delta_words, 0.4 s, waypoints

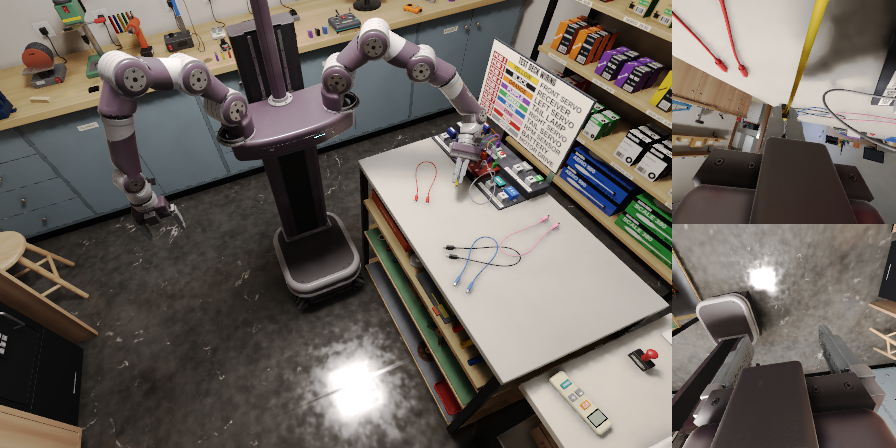R -613 857 701, 0 100 0, -93 0 -36, 94. L 353 899 895, -29 64 -71, 95 9 -30, 8. Base. Camera 978, -6 78 63, 100 8 0

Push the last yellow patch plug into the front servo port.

R right 0 tipaway 0 L left 1 up 71 away 8 tipnear 5 ccw 25 tipleft 18 close 8 B500500500
